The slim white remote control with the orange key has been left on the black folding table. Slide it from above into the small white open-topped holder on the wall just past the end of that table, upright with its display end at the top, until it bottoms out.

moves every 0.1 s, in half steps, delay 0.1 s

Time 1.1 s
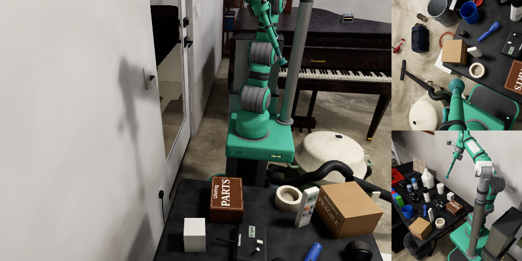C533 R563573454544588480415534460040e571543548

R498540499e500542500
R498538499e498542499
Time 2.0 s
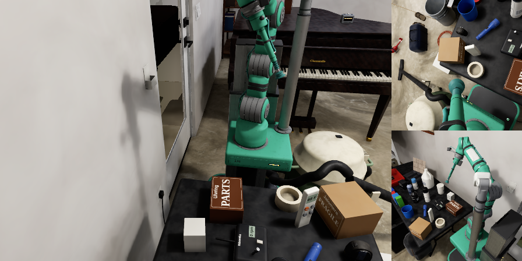C533 R563582454544588480415534460040e571553547

R504532488491496486500
R506548480486494479500
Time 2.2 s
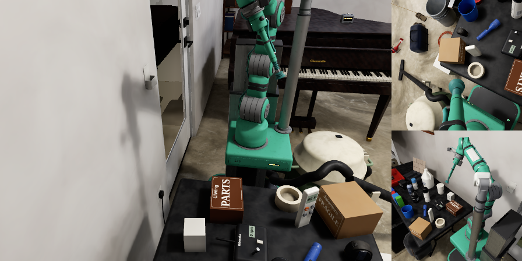C533 R563584453547586479416536459040e572553547

R511558476484494475500
R512568473481496472500
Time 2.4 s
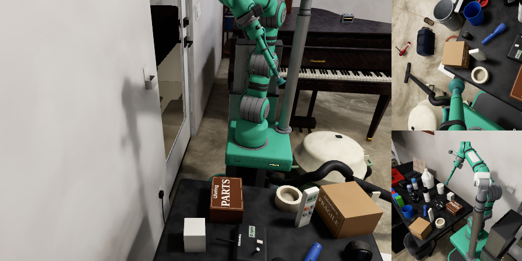C533 R564590451555580476421540455040e573553547

R513570471477498472500
R515572472477502472500
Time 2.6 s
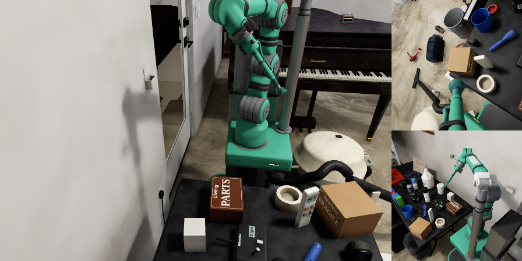C533 R565597448563572471426545450040e575554546

R518572471476504473500
R518572471476506473500
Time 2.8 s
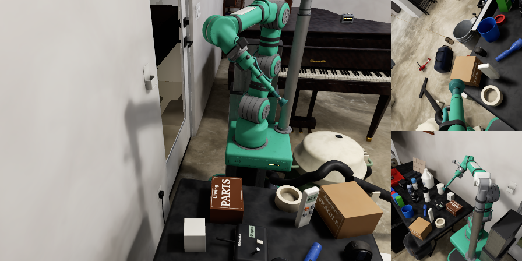C533 R567605445570561464431549447040e575554545

R518572471475508475500
R521572470475510475500
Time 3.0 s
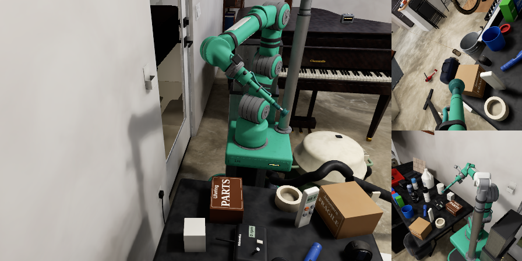C533 R569613442575550457435551444040e574555544

R522572471477514476500
R524572472477516476500
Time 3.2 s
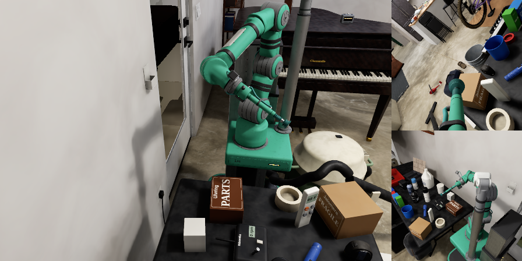C533 R572622438578538450437551441040e572555541

R526572473477518479500
R525574475479522480500
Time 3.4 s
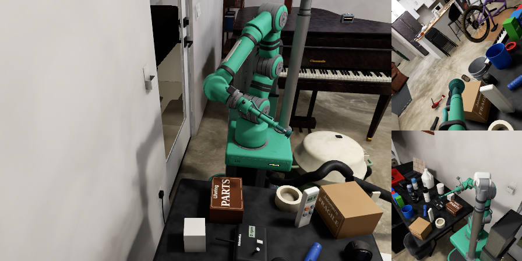C533 R575630436577526442438552441040e568555537

R525574475481526481500
R525576475484530483500
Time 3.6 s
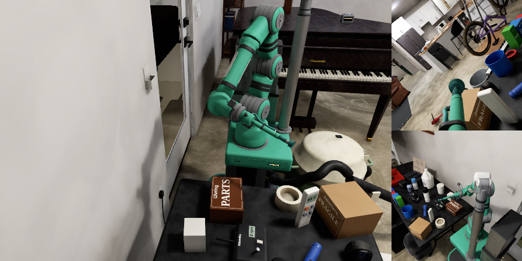C533 R578638433574515434438552442040e563557531

R524576477487532486500
R519572481489532492500
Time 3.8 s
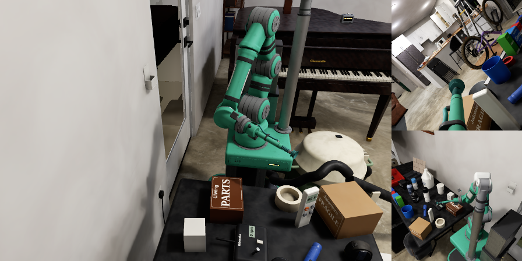C533 R581646430567507426435553446040e558559525

R516568483491530495500
R512562486495528497500
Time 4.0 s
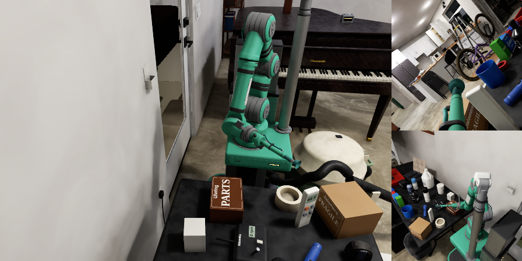C533 R583654428558502419431553452040e554564517

R507556488497526501500
R504552488498524504500
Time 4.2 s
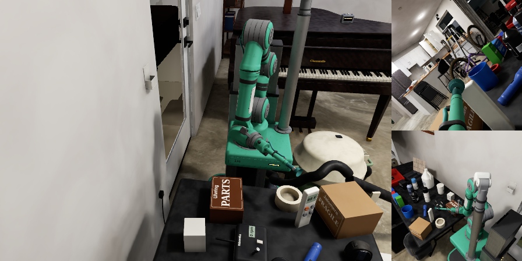C533 R584661427550500413427553458040e554568510

R503544490498520504500
R503536495498514504500
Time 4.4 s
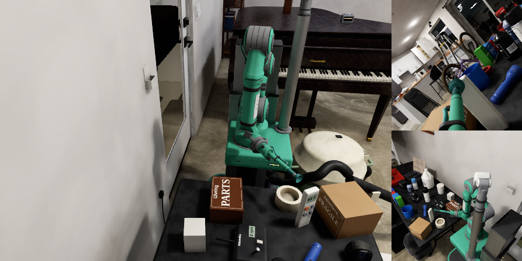C533 R585667426542500409423552464040e556572505

R499520497500508504500
R498506499e512506520
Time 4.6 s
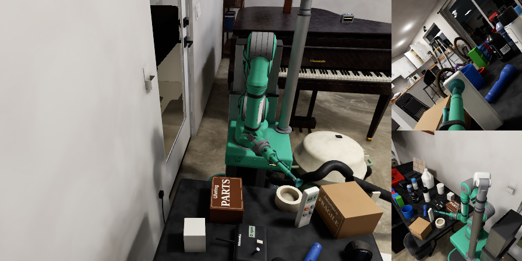C533 R585670425538500408420550467040e557575502

Re507500524
hold
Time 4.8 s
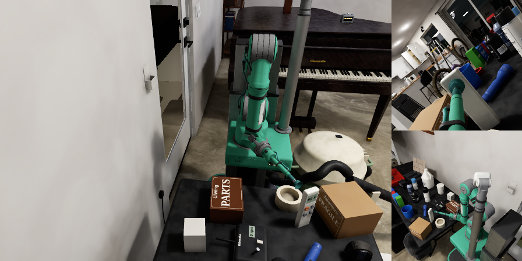C533 R585671425538500407420550467040e557575505

hold
hold
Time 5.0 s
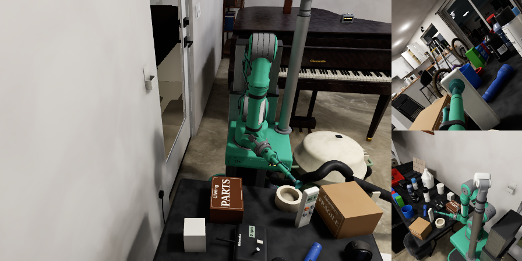C533 R585671425538500407420550467040e557575505

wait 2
R499498497
hold
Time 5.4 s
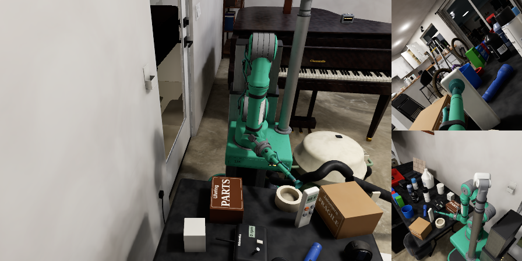C533 R585671425538500407420550467040e557574505

hold
hold
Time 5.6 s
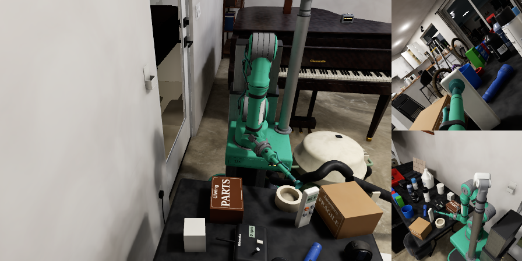C533 R585671425538501407420550467040e557574505

R505498487498500499460
R511498474
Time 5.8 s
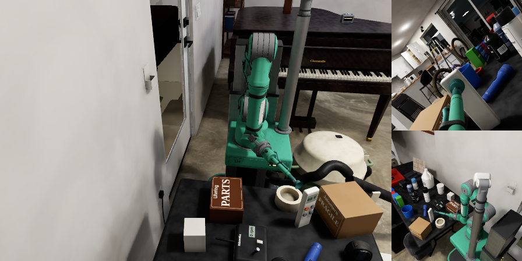C533 R585670424538500407420550467040e558575504

R513498471
R509498475500502500500
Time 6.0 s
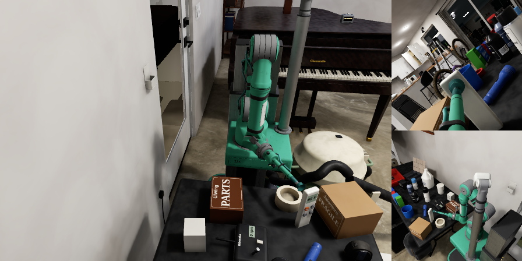C533 R587670420538500407420550467000e559575502

R506500480
R507500483
